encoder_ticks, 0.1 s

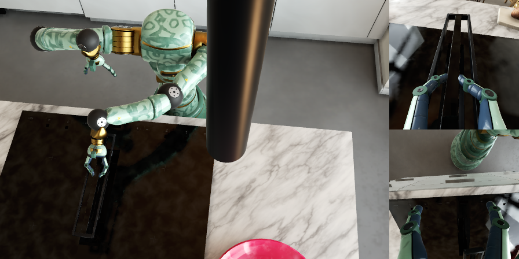R joints 141 65 -83 125 136 -115 -18, 239 -202 187, 0 0 -100, 0 100 0, 83, tips 0 -50 96, 0 49 97. L joints 102 -23 -62 38 31 -80 148, 571 -156 128, 76 -2 -65, 2 -100 5, 9, tips 0 9 94, 0 -11 96. Torso joints 288. Camera 1041 230 1397, -46 -7 -89, -11 99 -2
3658,2785,1108,3466,3595,738,1842,83,0,-50,96,0,49,97,3206,1785,1341,2475,2397,1142,3728,9,0,9,94,0,-11,96,288

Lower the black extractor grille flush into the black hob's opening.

3658,2786,1108,3467,3595,739,1842,83,0,-49,96,0,49,97,3205,1786,1342,2477,2396,1141,3728,0,0,-20,70,0,26,43,288
